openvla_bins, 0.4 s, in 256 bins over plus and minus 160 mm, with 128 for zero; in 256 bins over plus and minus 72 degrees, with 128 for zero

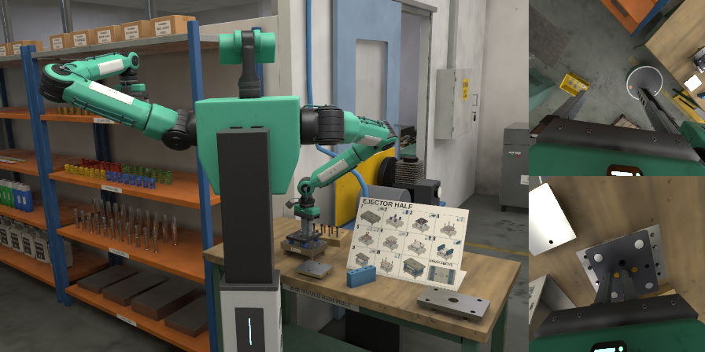R 185 246 1956, 3 97 22, -66 -14 73, 19. L -520 -237 1777, 4 98 21, 99 -2 -11, 110. Base. Camera 773, -4 -98 -22

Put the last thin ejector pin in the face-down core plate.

128 118 127 128 128 128 43 128 128 128 128 128 128 255 128 128 128
